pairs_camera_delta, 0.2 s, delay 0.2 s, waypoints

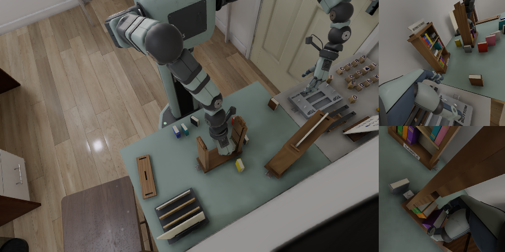R 133 84 861, -5 21 98, 48 87 -16, 26, tips 12 12 104, 12 64 105, 5 37 56, -8 35 49. L 483 -178 891, -22 41 88, 13 -88 45, 75, tips 13 5 105, 20 -83 105, 5 -84 105, -8 -34 55. Base. Camera 891, -9 -45 -89

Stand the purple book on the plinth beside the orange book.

R: position x=+4 y=+3 z=+5 rotation rx=-0.2 ry=+0.9 rz=-0.2 grip=-15 thumb thumb_x=+0 thumb_y=+5 thumb_z=+0 index index_x=+0 index_y=-6 index_z=+0 middle middle_x=+0 middle_y=+0 middle_z=-1 ring ring_x=+0 ring_y=+0 ring_z=+0 | L: position x=+0 y=+0 z=+0 rotation rx=+0.1 ry=+0.0 rz=-0.2 grip=+1 thumb thumb_x=+0 thumb_y=+0 thumb_z=+0 index index_x=-1 index_y=+0 index_z=+0 middle middle_x=-1 middle_y=+0 middle_z=+0 ring ring_x=+0 ring_y=+0 ring_z=+0 | base forward=+0 left=-1 turn_left=+0.0
